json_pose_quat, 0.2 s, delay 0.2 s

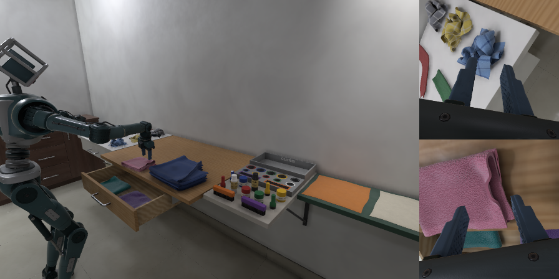R 533 -339 912, 11 25 -96, 3 -97 -24, 52. L 452 283 1002, 79 -18 -58, -61 -29 -74, 29. Base. Camera -163 -1512 1403, 71 64 -29, 67 -74 -1
{"right": {"position": [0.533, -0.339, 0.912], "rotation": [0.124, -0.991, -0.008, -0.057], "gripper": 0.052}, "left": {"position": [0.452, 0.283, 1.002], "rotation": [0.202, -0.691, 0.560, -0.411], "gripper": 0.029}, "base": [0.000, 0.000, 0.000]}

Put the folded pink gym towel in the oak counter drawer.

{"right": {"position": [0.532, -0.337, 0.903], "rotation": [0.124, -0.991, -0.008, -0.053]}, "left": {"position": [0.452, 0.282, 1.002]}}
